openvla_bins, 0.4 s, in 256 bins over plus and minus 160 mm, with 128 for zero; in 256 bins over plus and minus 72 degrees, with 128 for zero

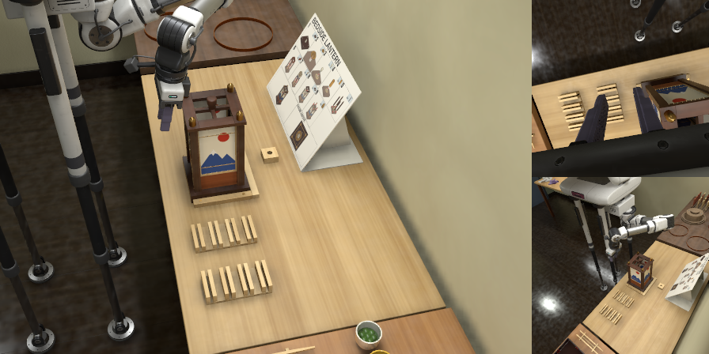R -234 -131 1451, -22 73 64, -24 -68 69, 34. Base. Camera 1275, 2 -71 -70

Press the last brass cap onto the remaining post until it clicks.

123 131 119 128 128 128 78 128 128 128
